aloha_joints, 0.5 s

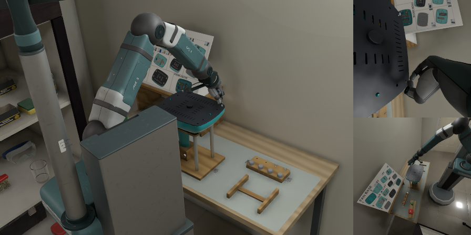R joints 78 38 101 2 -39, 181 -607 293, -34 -22 -91, 67 -73 -8, 0, tips 19 34 107, 19 53 108, 6 45 63. Torso joints 716. Base. Camera -866 448 1194, 66 -52 -54, -65 -76 -7
[1.358, 0.668, 1.760, 0.034, -0.683, 0.00, 0.019, 0.034, 0.107, 0.019, 0.053, 0.108, 0.006, 0.045, 0.063, 0.716, 0.000, 0.000, 0.000]

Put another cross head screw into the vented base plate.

[1.358, 0.673, 1.761, 0.028, -0.683, 0.00, 0.018, 0.041, 0.104, 0.020, 0.046, 0.104, 0.006, 0.045, 0.063, 0.716, 0.000, 0.000, 0.000]
